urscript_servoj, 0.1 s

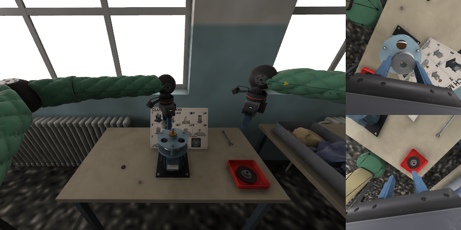R joints 116 65 -106 122 -78 90 6, 634 -330 371, 0 0 -100, 77 -64 0, 46. L joints 99 33 -94 108 97 -88 7, 715 29 319, -1 0 -100, 93 37 0, 57. Torso joints 681. Base. Head 0 30. Camera 154 -4 704, 86 0 -51, 0 -100 0
servoj([2.0164, 1.1345, -1.8529, 2.1292, -1.3561, 1.5764, 0.0965]) # right
rq_move(148) # right
servoj([1.7291, 0.5715, -1.6424, 1.8871, 1.6974, -1.5443, 0.1189]) # left
rq_move(122) # left
set_torso([0.681])
set_base([0.000, 0.000, 0.0000])
set_head([0.0007, 0.5251])

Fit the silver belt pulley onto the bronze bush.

servoj([2.0168, 1.1325, -1.8525, 2.1312, -1.3561, 1.5761, 0.1000]) # right
servoj([1.7135, 0.5237, -1.6388, 1.8566, 1.6804, -1.5310, 0.0933]) # left
rq_move(145) # left
set_base([0.000, 0.000, -0.0001])
set_head([-0.0016, 0.5262])
